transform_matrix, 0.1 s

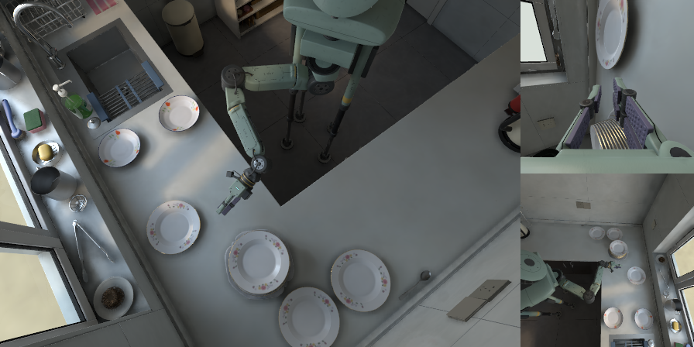R 870 -175 908, 83 -38 -41, -39 15 -91, 19. Base. Camera 1016 108 2053, -28 -16 -95, -38 92 -5
matrix: -0.410 -0.386 0.826 0.870 -0.912 0.148 -0.383 -0.175 0.026 -0.910 -0.413 0.908; gripper: 0.019
base: 0.000 0.000 0.000

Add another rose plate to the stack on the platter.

matrix: -0.490 -0.277 0.826 0.862 -0.872 0.142 -0.469 -0.228 0.013 -0.950 -0.311 0.886
